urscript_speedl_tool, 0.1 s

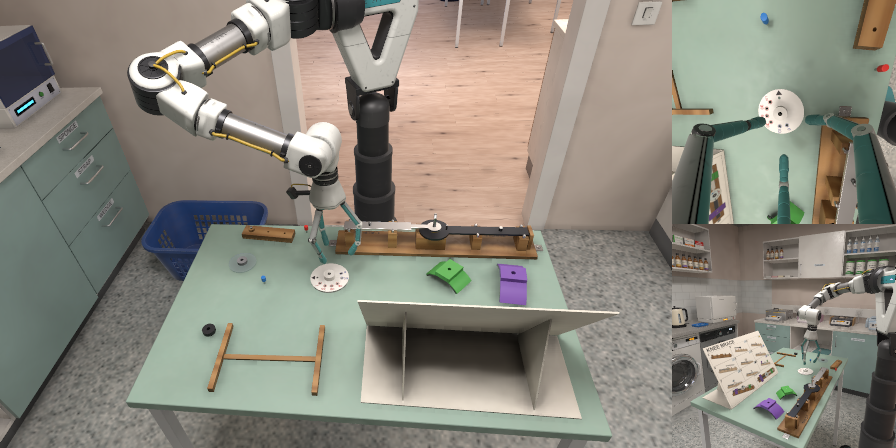R -59 791 843, 2 100 -9, 58 7 81, 70, tips 0 -38 200, 37 22 200, -37 21 200. Base. Camera 877, -4 64 77, 100 7 0

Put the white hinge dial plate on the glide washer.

speedl(in_tool([0.009, -0.021, 0.105, -0.11, 0.13, 0.18]), a=5)
rq_move(183)
set_thumb([0.000, 0.000, 0.000])
set_index([-0.036, -0.020, 0.000])
set_middle([0.032, -0.018, 0.000])
set_base([0.000, 0.000, 0.00])
